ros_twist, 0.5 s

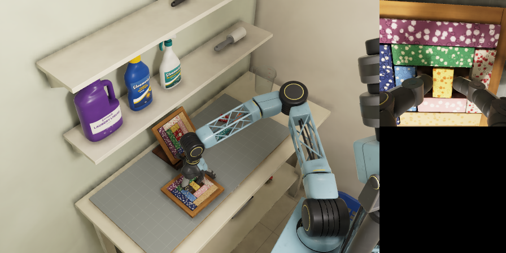R 628 -13 50, 0 -3 -100, -20 -98 3, 28, tips 0 -27 176, 30 96 176, 0 24 178, -30 98 175. Base. Camera 25 853 1494, 41 -57 -71, -83 -56 -3

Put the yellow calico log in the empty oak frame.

twist: {linear: {x: -0.008, y: -0.037, z: 0.014}, angular: {x: -0.39, y: 0.08, z: 0.00}}
gripper: {position: 0.034}
thumb: {thumb_x: 0.000, thumb_y: -0.005, thumb_z: 0.000}
index: {index_x: 0.000, index_y: 0.034, index_z: -0.018}
middle: {middle_x: 0.000, middle_y: 0.008, middle_z: 0.000}
ring: {ring_x: 0.000, ring_y: 0.033, ring_z: -0.018}
cmd_vel: {linear: {x: 0.000, y: 0.000}, angular: {z: 0.000}}
